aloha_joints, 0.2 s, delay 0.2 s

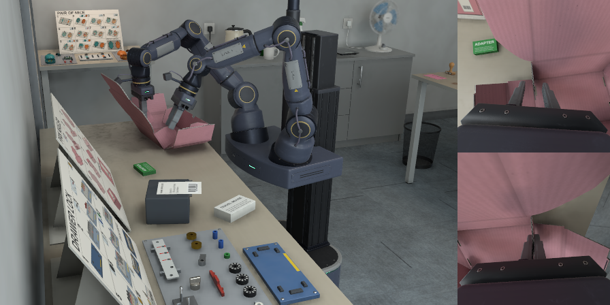R joints 14 33 36 80 -38 83 28, 509 -198 64, -3 0 -100, -1 -100 0, 2. L joints -40 24 -9 100 -35 45 38, 500 28 92, 48 -6 -88, -21 -98 -5, 35. Torso joints 353. Base. Camera 1228 1650 659, -48 -80 -35, -86 51 1
[-0.699, 0.419, -0.151, 1.739, -0.618, 0.778, 0.656, 0.32, 0.242, 0.580, 0.627, 1.402, -0.659, 1.447, 0.491, 0.02, 0.353, 0.000, 0.000, 0.000]

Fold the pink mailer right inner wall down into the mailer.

[-0.478, 0.430, 0.080, 1.539, -0.372, 1.110, -0.170, 0.66, 0.323, 0.355, 0.640, 1.764, -0.743, 1.026, 0.602, 0.00, 0.353, 0.000, 0.000, 0.000]
